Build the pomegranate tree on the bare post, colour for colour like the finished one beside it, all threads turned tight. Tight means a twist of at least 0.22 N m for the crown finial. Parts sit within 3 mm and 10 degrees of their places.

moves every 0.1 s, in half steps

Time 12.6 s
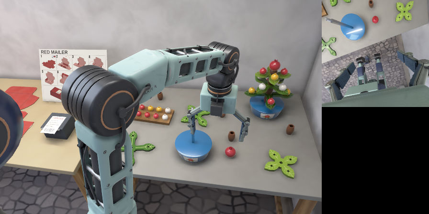C540 R525652390499600500595501470138e467559327

hold
B504502502
B515508507
B529515514
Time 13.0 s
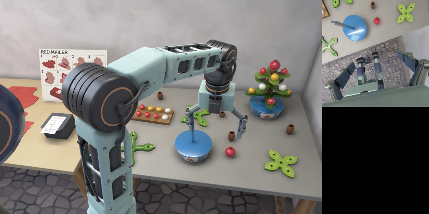C540 R524652392499600500596501471138e467559330

B541521519
B548525522
B548525522
B543523521
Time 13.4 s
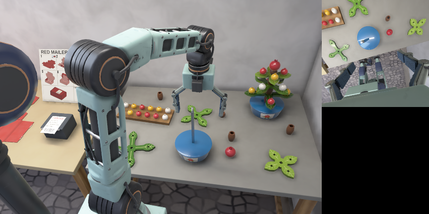C540 R513652422499600500597501477138e461559352

B533518516
B520510509
hold
hold
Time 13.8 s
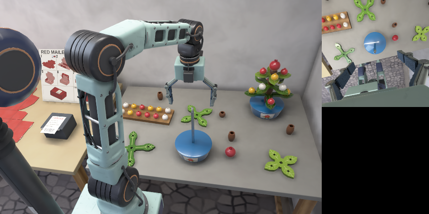C540 R509652431499600499598500480138e458559363

hold
hold
hold
hold
R510492496
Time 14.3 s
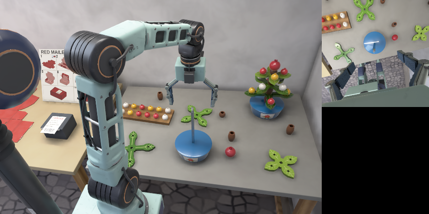C540 R509652430499600500598501480138e458559362

R525488492498496501500
R551500485496486501500
R569516482492478499500
R574526481487472501500
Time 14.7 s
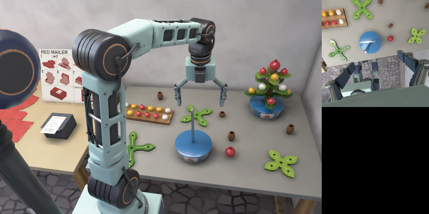C540 R519652428499600496599501489138e462560367

R569530482487468501500
R565530489487466498500
R563530493486466496500
R562530502486464496500
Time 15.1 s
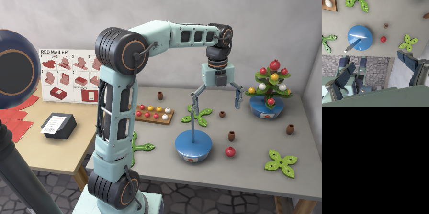C540 R534658425501599486599501514138e470565377

R562530504489466496460
R562530507489466494460
R562532510489466494460
R561532516488466492460
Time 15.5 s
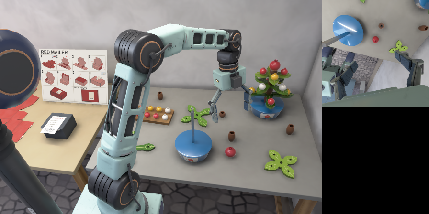C540 R547665427508597479592501539119e478570386

R561530516488466492460
R560530520489466491460
R560530520491466492460
R558530521492466491472
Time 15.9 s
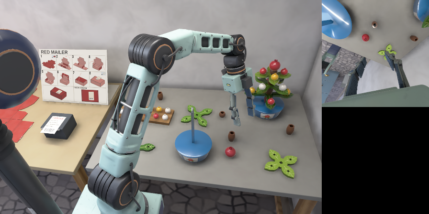C540 R560672430519595474579501562061e484577393

R559530523491466489500
R559530525492464488500
R559530525492464488500
R559530525492464488500
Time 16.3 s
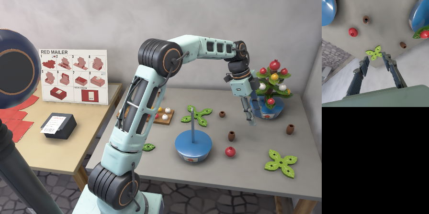C540 R573679435532591475560501580048e488583398

R559530528494464487500
R558532527494466487500
R556532525497466487500
R558534527497464487500
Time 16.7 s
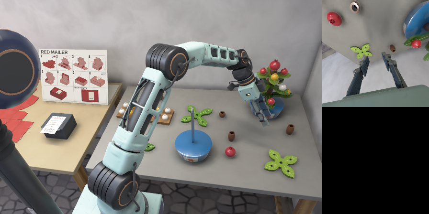C540 R585686441546587481538501593048e492589402

R556534525498464486500
R555536527498466486500
R555536524498466486500
R556542525499464487500
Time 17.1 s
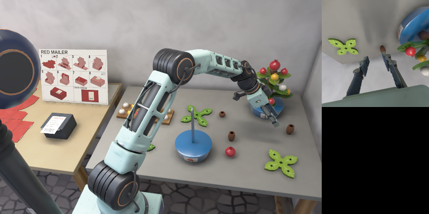C540 R596693446556582490516501599048e497594404

R555546524502466487500
R551548519502474490500
R539546514501482492500
R525534507
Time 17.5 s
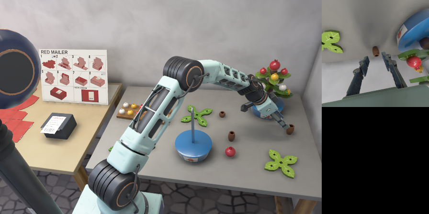C540 R607703451563578504494500600048e503602405

R511520504503496497500
hold
R502504499500500500500
R500500500
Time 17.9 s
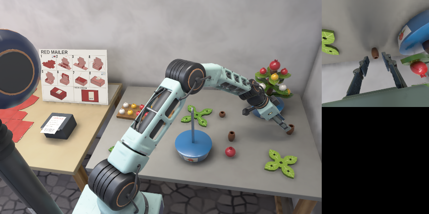C540 R610707451564576506491500600048e504604406

hold
hold
hold
R513516499
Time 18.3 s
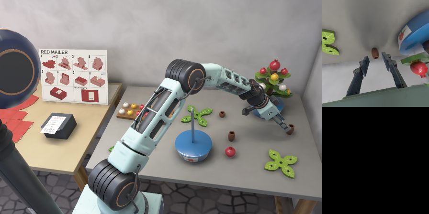C540 R610707451564576506491500600048e504604406

R527532500
R538548501
R539546506
R530536504
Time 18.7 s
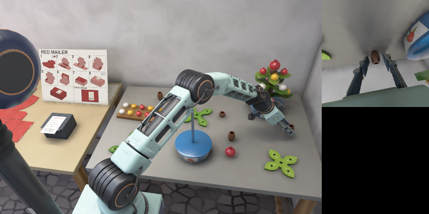C540 R618717452564577505491500600048e510614406

R518522500
hold
R503502500
hold
R500500500500500500474
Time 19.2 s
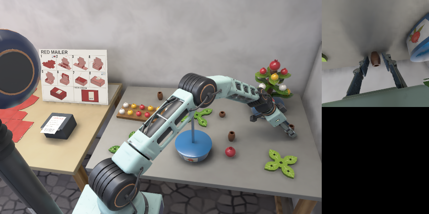C540 R619718452564577506491500600048e512617406

hold
hold
hold
hold
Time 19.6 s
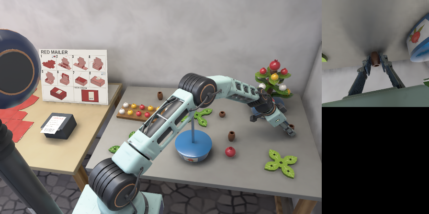C540 R619719452564577506491500600029e512617406

hold
R500496500
R500482500
R494466500
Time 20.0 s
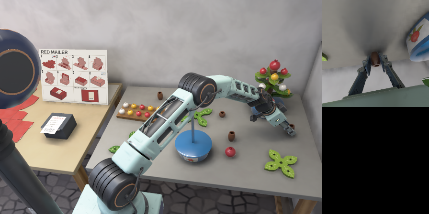C540 R619717452564577506491500600028e512616406

R475450493500504500500
R453440485500512500500
R432436480500522500500
R420440474500530500500
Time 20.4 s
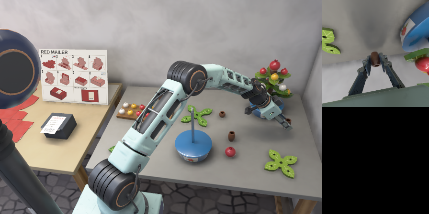C540 R610705449565576501499499600028e503604407

R415446473498534501500
R413446473498538501500
R411448474498538501500
R410448475498538501500
